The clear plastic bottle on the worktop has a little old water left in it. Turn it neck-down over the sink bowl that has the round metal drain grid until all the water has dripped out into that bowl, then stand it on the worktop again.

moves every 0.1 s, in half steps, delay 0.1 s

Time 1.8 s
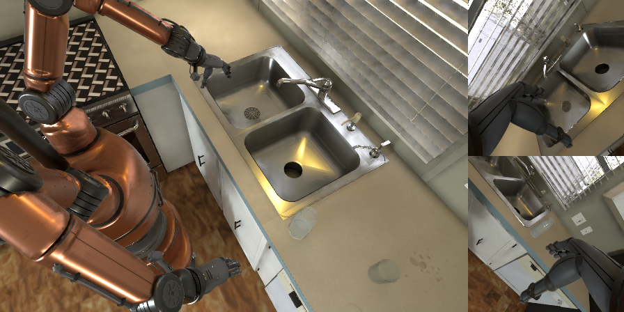C560 R487681275500600500588500547081t513490603i518589604m503590605r489590602e419585289 L484678430500600501412501453081t513510603i518411604m503411605r489410602e398589412

hold
Rt500499500i500502500
Rt500493497i500508496m500505498r500502499
Rt499487493i500512493m500512493r500508496
Rt500482488i500518488m500514491r500512493
Rt499486489i500517487m500513490r500518487
Rt501491493m500510492r500513490
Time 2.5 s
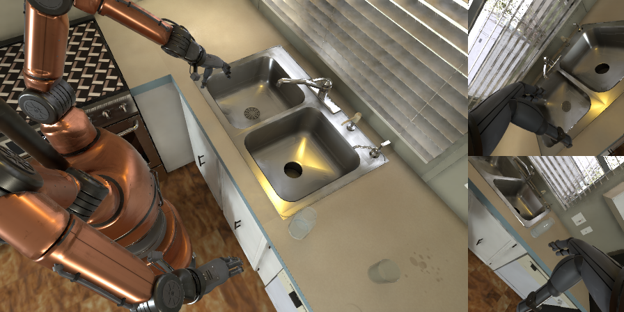C560 R487681275500600500588500547081t512476596i518601598m503602598r489599597e419585289 L484678430500600501412501453081t513510603i518411604m503411605r489410602e398589412

Rm500507494r500509493
Rt501498497r500504497
Rt500499498
R504502501504502499500 L500498500
R513506504510506499500 L500496500
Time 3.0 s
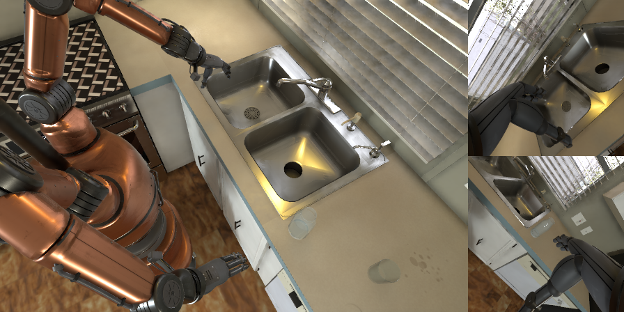C560 R488681275500600500588500547081t513469589i518610590m503610591r489611588e419585289 L484678430500600501412501453081t513510603i518411604m503411605r489410602e398589412

R527514509520510499500 L500494500
R542524515534516500500 L500492500
R555534519546522498500 L500488498
R565544520554528497500 L500486498
R569550519556530497500 L500484500
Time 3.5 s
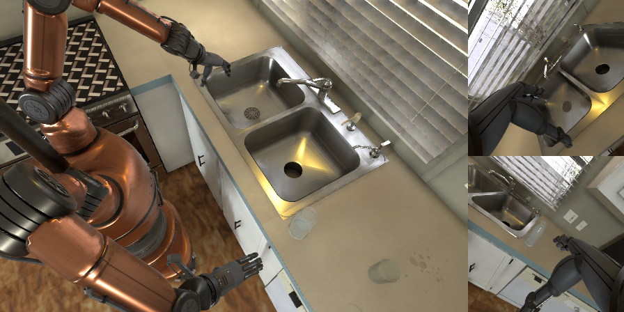C560 R498687280503596529594487532081t513469589i518610589m503610591r489611588e429590284 L484676430501600501412501453081t513510603i518411604m503411605r489410602e397589412

R567552520558530497500 L500482500
R567554520558532497500 L500480500
R567556522558532498500 L500478500
R566556524558530497500 L500478500
R564558524558530497500 L498480500
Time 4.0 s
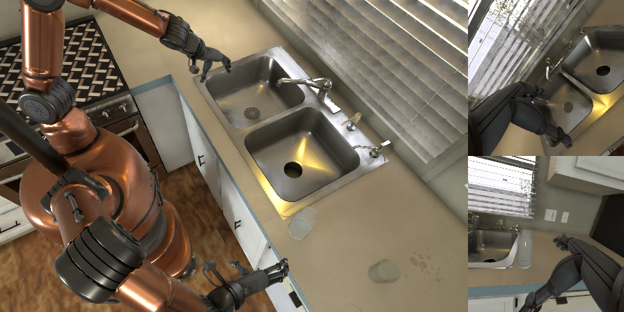C560 R517701286519567571597478494081t513469589i518610589m503610591r489611588e450610272 L484671430500600501412501453081t513510603i518411604m503411605r489410602e394588413

R564558528558532497500 L498480500
R563556532558532497500 L500480500
R559556537558530497500 L500482500
R555554539556528499500 L500484500
R550546540548526498500 L500484500
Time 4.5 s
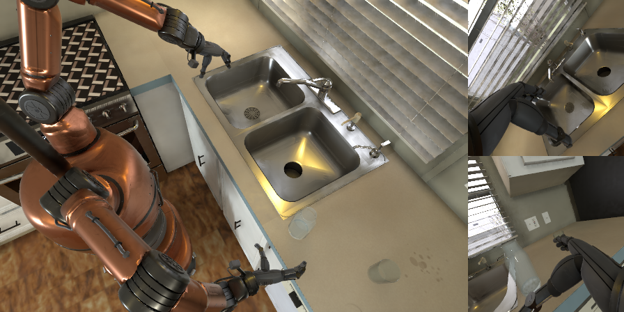C560 R535715295543522587590489458081t513469589i518610589m503610591r489611588e464639265 L484666430500600501412501453081t513510603i518411604m503411605r489410602e392588414

R539534539538520497500 L500486500
R529522535524514499500 L498490500
R519514526 L498494500
R510508517 L498496500
hold
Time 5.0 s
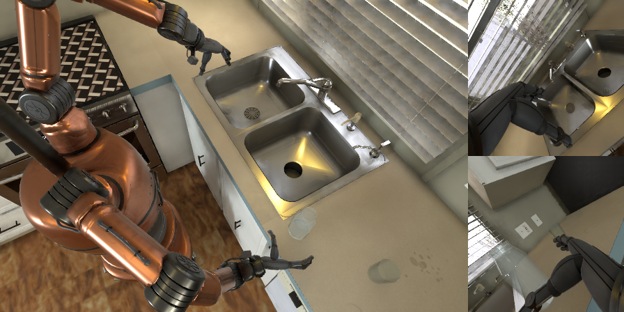C560 R545722303555500584584500445081t513469589i518610589m503610591r489611588e469656267 L484663430500600501412501453081t513510603i518411604m503411605r489410602e391587414

hold
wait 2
R505498505t500503503i500497503m500497503r500497502
R510498513t500503502i500498501m500499500r500494505
R517498524t500502502i500495504m500496504r500495504
R524498533t500507506i500489508m500490508r500490507
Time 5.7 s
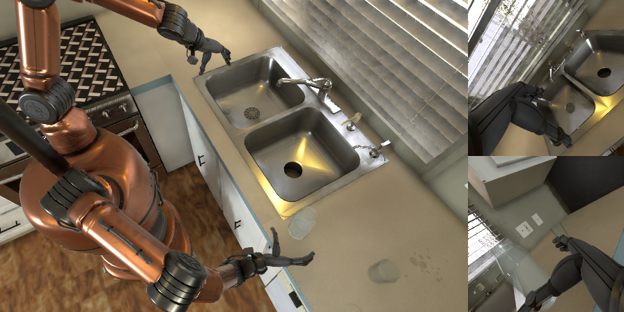C560 R546722306555500584584500445081t513471591i518608591m503609592r489607591e470657269 L484663430500600501412501453081t513510603i518411604m503411605r489410602e391587414

R530498543t500510508i500489509m500489509r500494504
R530498548i500488508m500488508r500490507
R528498543t500507504i500494504m500494503r500495503
R522500533t500505502i500488505m500490504r500490506
R515498522t500505503i500487504m500488503r500487504
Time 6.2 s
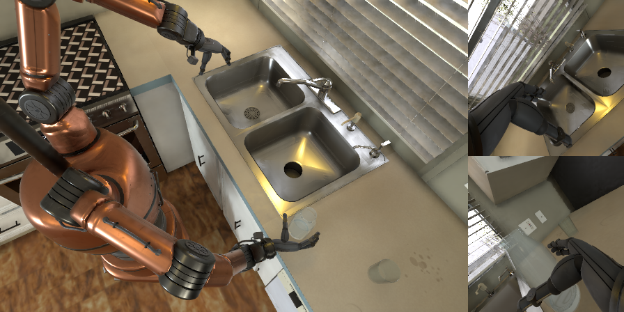C560 R554722317555500584584500445081t513482599i518594602m503595602r489596599e474659275 L484663430500600501412501453081t513510603i518411604m503411605r489410602e391587414

R508498515t500506503i500488503r500488503
Rt500507503i500491501m500491501r500489501
R500500502t500511503i500487500m500487500r500488500
Rt500511502i500487500m500488500r500488500
Ri500488500m500488500r500489500
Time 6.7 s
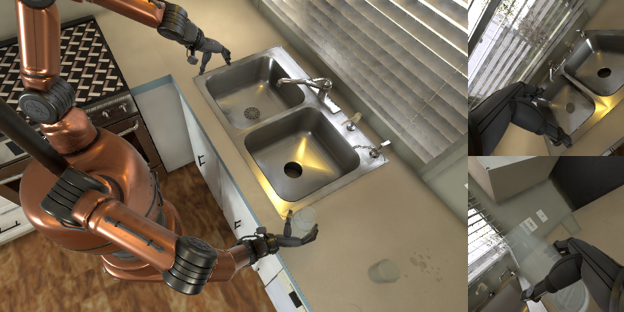C560 R556722319555500584584500445070t513493604i518575605m503577605r489577602e476660277 L484663430500600501412501453081t513510603i518411604m503411605r489410602e391587414

Rt500504501i500499500m500499500
Rt500512502i500496500m500501500r500499500
Rt500521502i500493500m500499500r500499500
Rt500524501i500489499m500496499
Rt500521501i500488500
